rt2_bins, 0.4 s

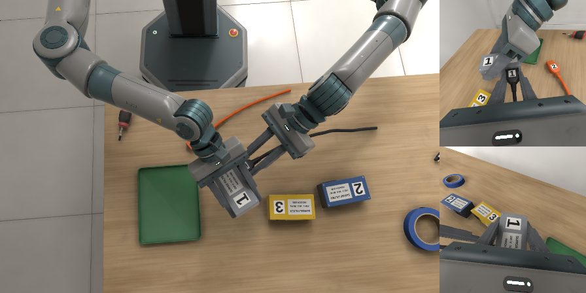R 828 195 110, 62 46 -64, 53 -84 -9, 65. L 734 205 116, 46 -61 -65, -84 -53 -10, 33. Camera 886 134 910, -25 0 -97, 0 100 0

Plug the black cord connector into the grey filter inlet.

0 128 128 128 128 128 128 146 122 136 137 128 128 128 167
